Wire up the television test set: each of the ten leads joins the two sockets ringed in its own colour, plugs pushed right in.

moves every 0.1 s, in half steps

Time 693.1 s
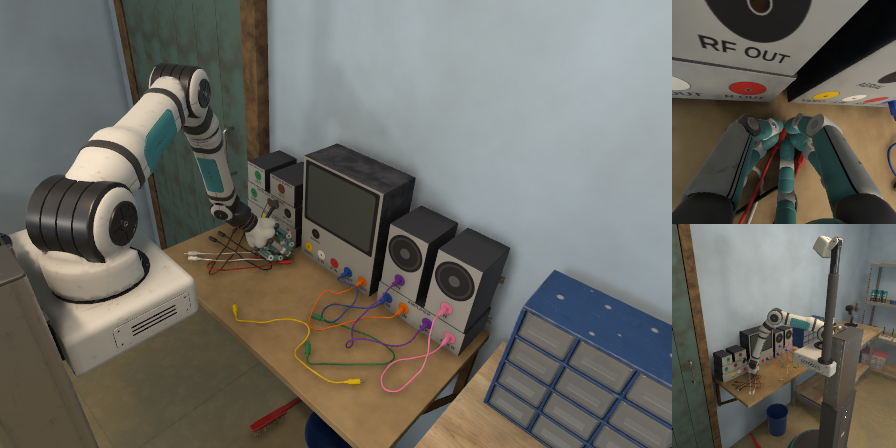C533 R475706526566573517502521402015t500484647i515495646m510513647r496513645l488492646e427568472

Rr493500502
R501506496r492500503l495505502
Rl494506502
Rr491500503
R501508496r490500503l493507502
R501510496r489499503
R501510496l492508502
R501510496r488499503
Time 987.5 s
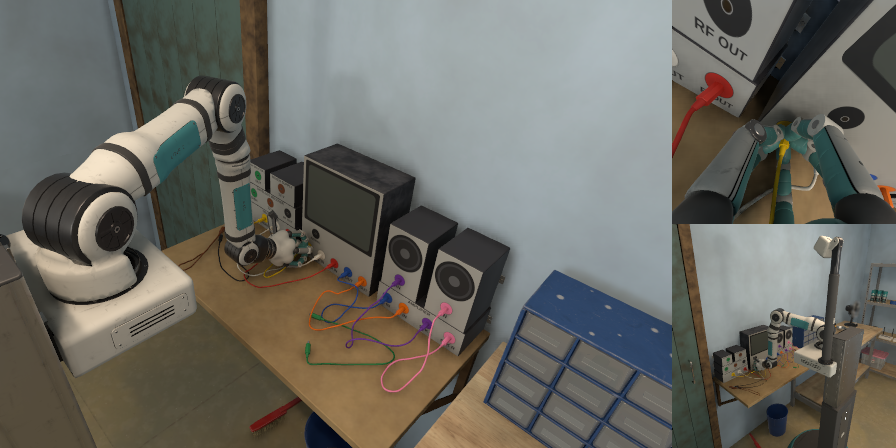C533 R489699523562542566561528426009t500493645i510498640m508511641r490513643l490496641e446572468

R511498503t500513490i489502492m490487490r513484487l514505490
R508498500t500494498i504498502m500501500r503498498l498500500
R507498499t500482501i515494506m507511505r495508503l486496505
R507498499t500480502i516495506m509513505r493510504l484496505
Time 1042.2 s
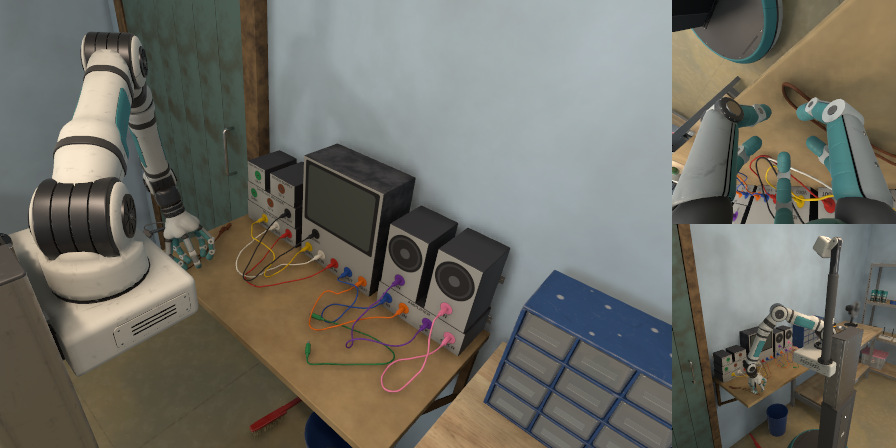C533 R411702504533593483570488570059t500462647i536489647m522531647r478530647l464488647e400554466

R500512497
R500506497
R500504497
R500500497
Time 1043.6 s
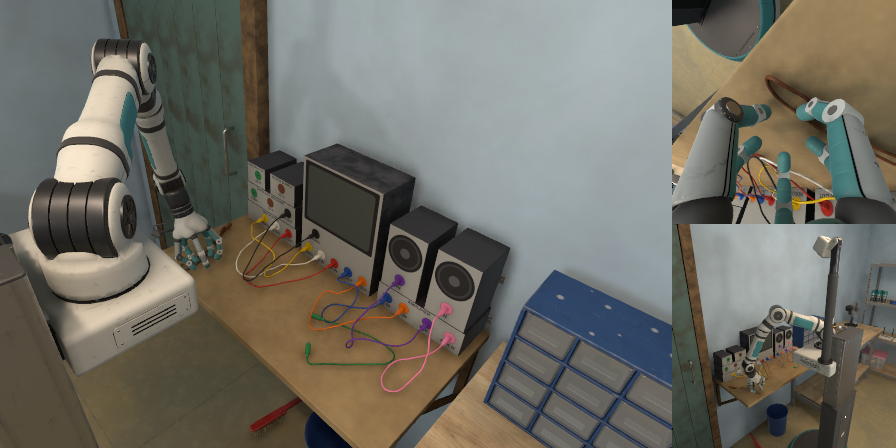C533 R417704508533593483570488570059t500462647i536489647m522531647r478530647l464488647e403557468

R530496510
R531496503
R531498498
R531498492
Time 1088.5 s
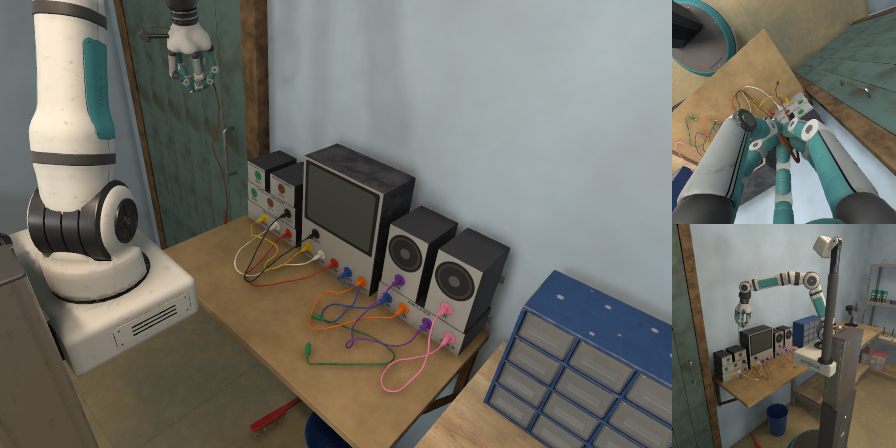C533 R418581529501599516569487572015t500484643i509496646m508512645r489513645l487495646e415507417

hold
hold
hold
hold
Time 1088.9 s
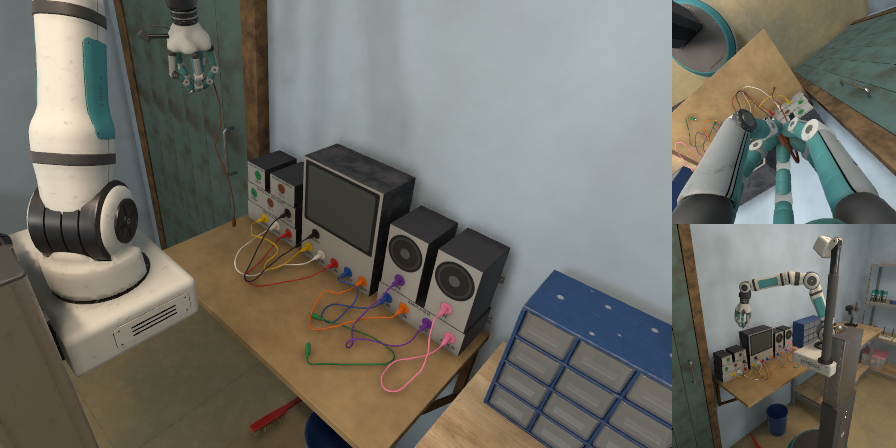C533 R418581529501599516569487572015t500484643i509496646m508512645r489513645l487495646e415507417

hold
hold
hold
hold
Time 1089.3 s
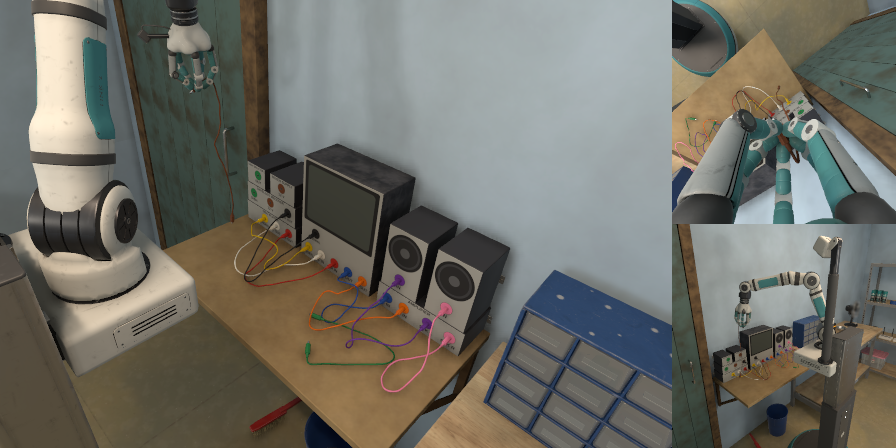C533 R418581529501599516569487572015t500484643i509496646m508512645r489513645l487495646e415507417

hold
hold
hold
Rt499516489i476504482m480487485l530509475
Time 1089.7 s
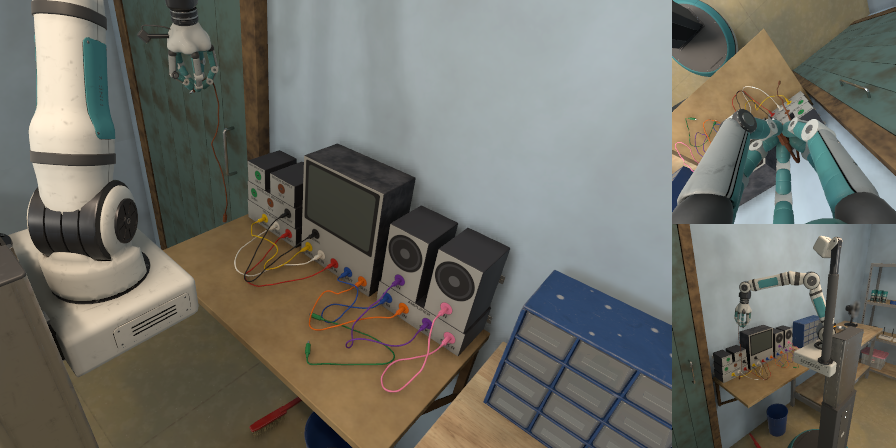C533 R418581529501599516569487572015t500484643i509496646m508512645r489513645l487495646e415507417

hold
hold
hold
hold
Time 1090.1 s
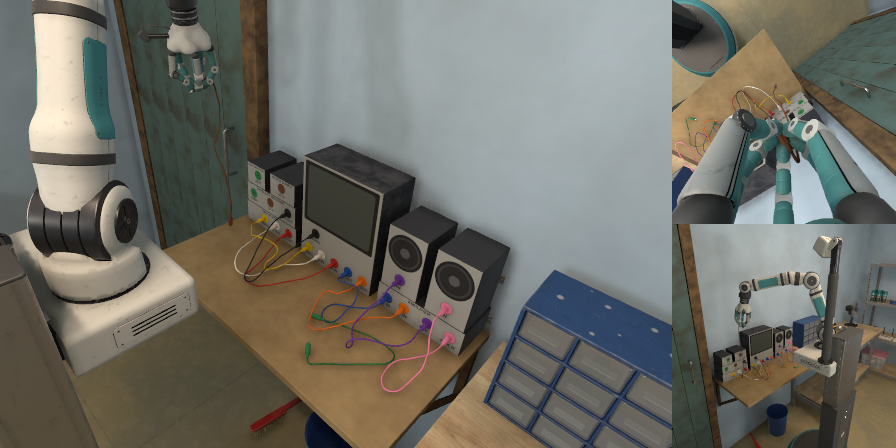C533 R418581529501599516569487572015t500484642i509497646m508512645r489513645l487496646e415507417

hold
hold
hold
R500500497
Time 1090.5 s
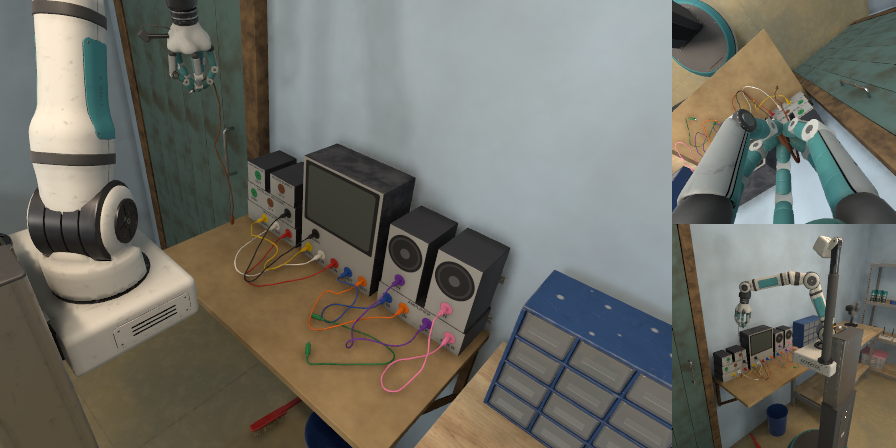C533 R418581529501599516569487572015t500484642i509497646m508512645r489513645l487496646e415507417

R500504500
R503510506
R504516513499500501500
R505526514497500500500
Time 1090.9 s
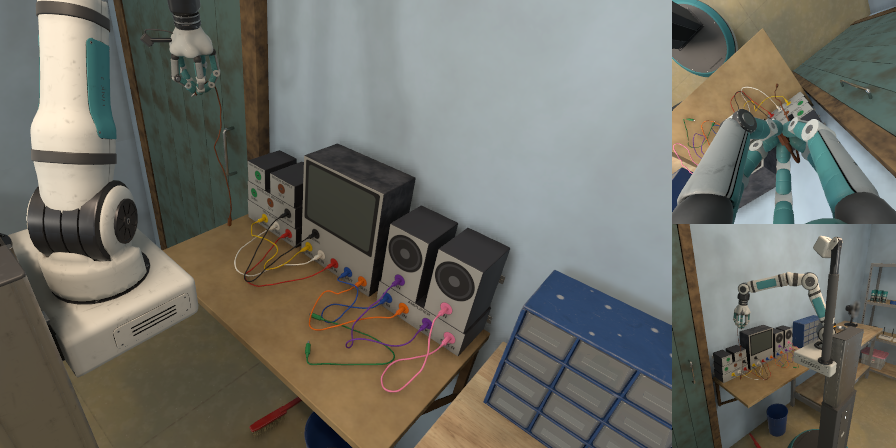C533 R418584531501599515569488572015t500484642i509497646m508512645r489513645l487496646e416508420

R504532510497500500500
R500534500496500501500
R495534491494500500500
R489530486496500499500
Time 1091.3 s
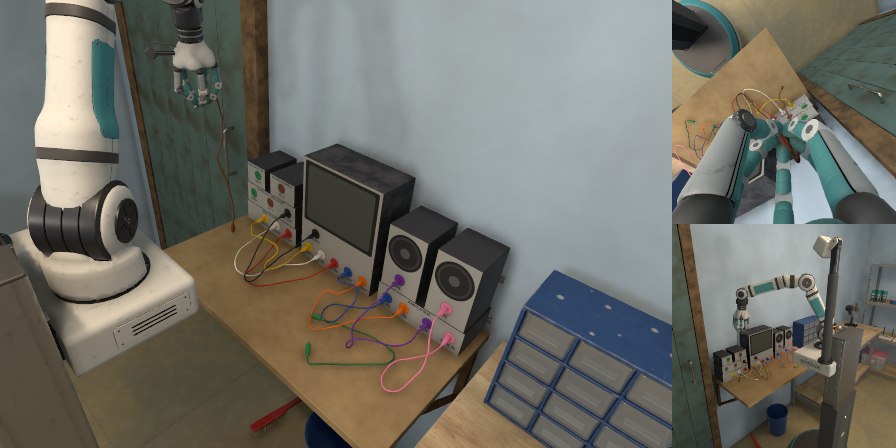C533 R418592532501599511569491572015t500484642i509497646m508512645r489513645l487496646e416510424

R482528478496500499500
R474532467494500500500
R465538458493500501500
R459546451493500501500
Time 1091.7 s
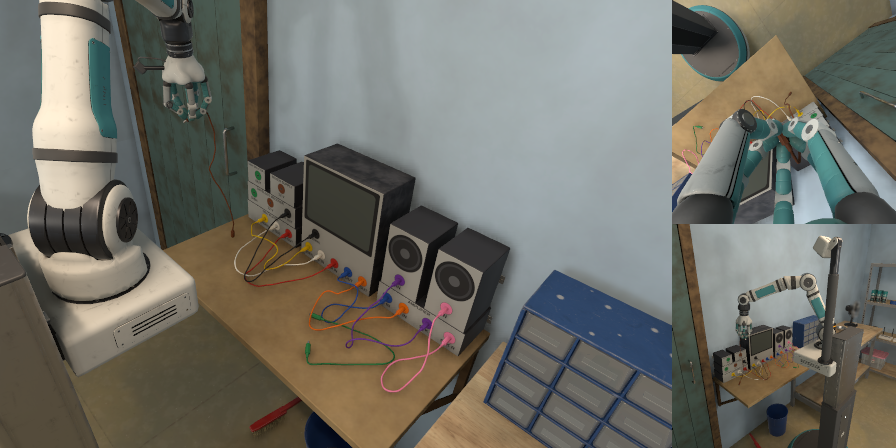C533 R411601525501600507569495572015t500484642i509497646m508512645r489513645l487496646e414509423

R459552448493500501500
R461558448493496501500
R467562448494494500500
R471564450496488499500
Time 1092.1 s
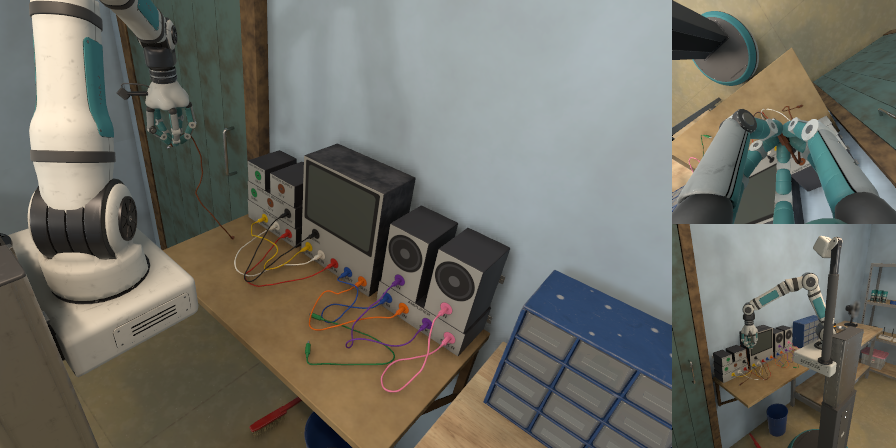C533 R403614514501600502566498575015t500484642i509497646m508512645r489513645l487496646e412508420

R477566450497480500500
R483570450497474500500
R490572452497472500500
R495572455499472501500t499516490i476504483m479487485l530508476
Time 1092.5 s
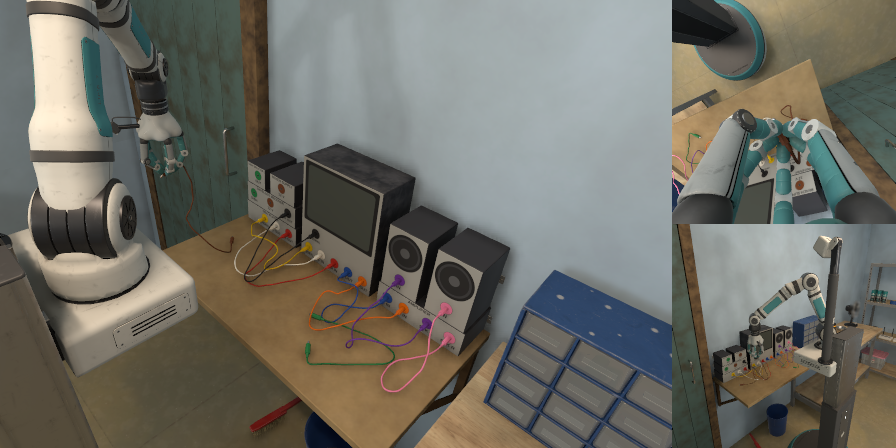C533 R400631504501600500550500587015t500484642i509497646m508512645r489513645l487496646e410509421

R502572456501472501500
R506572458500474500500
R511568459500478500500
R509558466500486500500
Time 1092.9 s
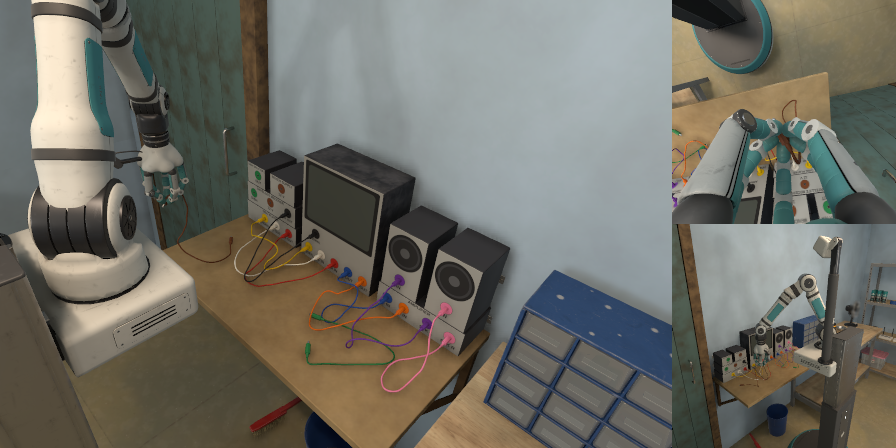C533 R401646495501600500534500594015t500484643i509497646m508512645r489513645l487496646e410510424

R509544475500494500500
R506526483
R504512490
hold
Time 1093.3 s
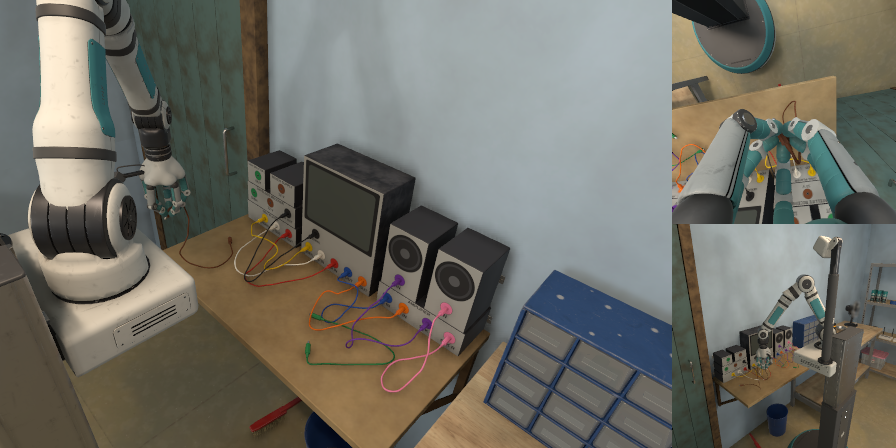C533 R402652492501600500532500595015t500484643i509497646m508512645r489513645l487496646e410511427

hold
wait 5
R504502496500498500500
R509506492
R520516481500492500500
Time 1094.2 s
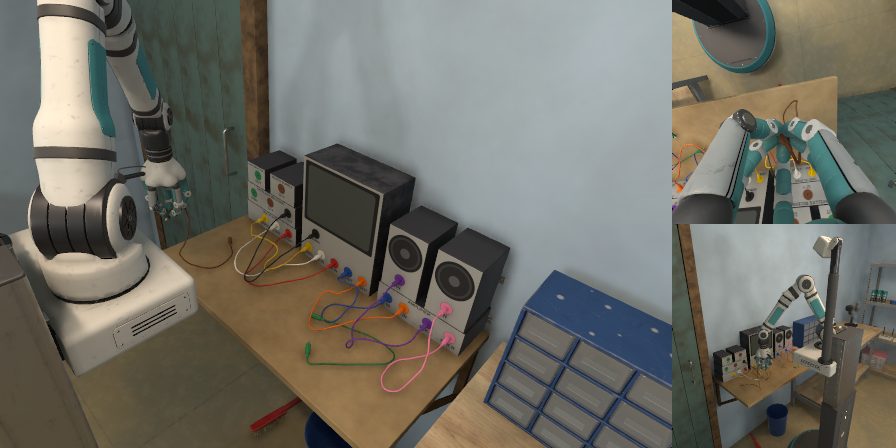C533 R403653492501600500531500595015t500484643i509497646m508512645r489513645l487496646e410512427

R532528472501486501500
R540536467501474501500
R543540464500464500500
R545540465499458499500
